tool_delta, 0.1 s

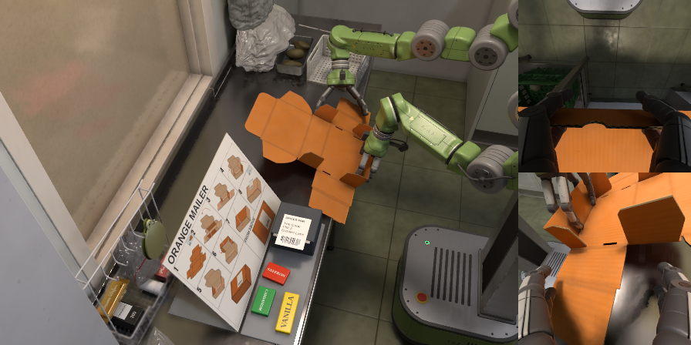R 220 1166 1274, -2 71 -70, -100 0 2, 126, tips 18 -83 142, 18 82 142, -18 82 142, -18 -82 142. L 279 1198 1069, -21 98 7, -29 0 -96, 90, tips 18 53 147, 18 -53 147, -18 -51 147, -18 51 147. Base. Camera 1998, -4 75 66, 100 5 0

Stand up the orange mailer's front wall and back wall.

R508504509t500500500i500500500m500500500r500500500 L501501503500501500501t500500500i500499500m500499500r500502500 B500500500
